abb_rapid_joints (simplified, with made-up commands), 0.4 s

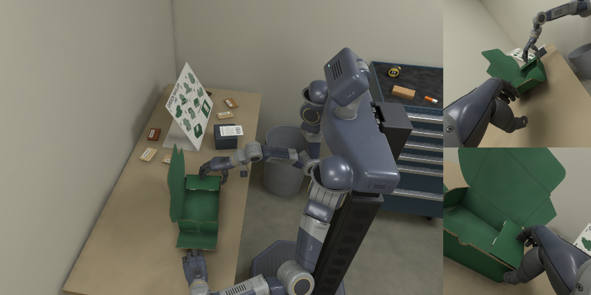R joints 24 -2 -46 113 -19 -61 19, 470 -94 79, 27 1 -96, 96 4 27, 80, tips 15 0 124, 21 94 125, 3 97 124, -12 90 122, -28 92 108. L joints 64 43 -49 54 99 -97 -98, 472 315 69, 16 -52 -84, -25 80 -54, 44, tips 15 -17 125, 21 -76 125, 4 -76 125, -13 -76 122, -28 -79 109. Torso joints 598. Base. Camera 349 957 1241, 6 -73 -68, -99 -10 2
T_ROB_R: MoveAbsJ [24.0,-2.3,-45.6,113.1,-18.7,-61.2,19.5], v10, fine, tool0;
T_ROB_R: g_MoveTo 80.4;
T_ROB_R: Set_thumb [15.2,0.4,124.4];
T_ROB_R: Set_index [21.2,94.5,125.3];
T_ROB_R: Set_middle [3.0,97.0,123.6];
T_ROB_R: Set_ring [-12.4,90.3,121.9];
T_ROB_R: Set_little [-27.9,92.0,108.2];
T_ROB_L: MoveAbsJ [64.0,42.6,-48.6,53.6,99.4,-97.3,-97.7], v10, fine, tool0;
T_ROB_L: g_MoveTo 43.7;
T_ROB_L: Set_thumb [15.3,-17.2,124.7];
T_ROB_L: Set_index [21.2,-76.0,125.0];
T_ROB_L: Set_middle [4.3,-76.0,124.7];
T_ROB_L: Set_ring [-12.8,-76.4,121.8];
T_ROB_L: Set_little [-27.8,-78.9,109.2];
Set_torso [597.7];
Set_base [0.0,0.0,0.0];

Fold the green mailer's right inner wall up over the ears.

T_ROB_R: MoveAbsJ [24.2,-1.4,-45.5,112.0,-17.1,-62.3,19.2], v20, fine, tool0;
T_ROB_R: g_MoveTo 78.5;
T_ROB_R: Set_thumb [15.3,2.2,124.6];
T_ROB_R: Set_index [21.2,94.1,125.4];
T_ROB_R: Set_middle [4.1,95.8,125.0];
T_ROB_R: Set_ring [-12.4,90.8,121.9];
T_ROB_R: Set_little [-27.8,92.1,108.6];
T_ROB_L: MoveAbsJ [63.6,42.7,-48.4,52.7,99.6,-97.2,-97.9], v10, fine, tool0;
T_ROB_L: g_MoveTo 43.5;
T_ROB_L: Set_thumb [15.4,-17.3,124.7];
T_ROB_L: Set_middle [4.4,-76.0,124.7];
T_ROB_L: Set_little [-27.8,-78.1,108.9];
